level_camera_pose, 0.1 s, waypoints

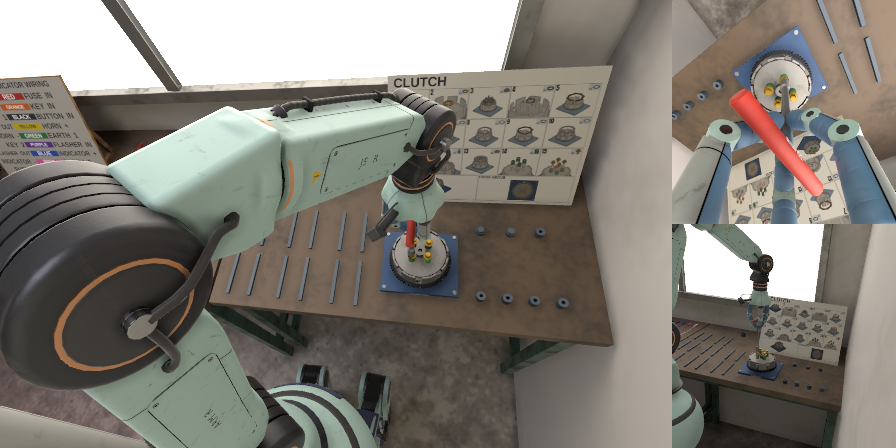R 32 588 305, 0 100 0, -33 0 94, 5, tips 0 -9 146, 10 6 146, -9 5 146. Base. Camera 810, -16 87 47, 98 18 0
R508647326500600500467500594005t500500500i500500500m500500500 B500500500

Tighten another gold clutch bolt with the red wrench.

R508647326500600500426500568000t500509496i485494492m514494492
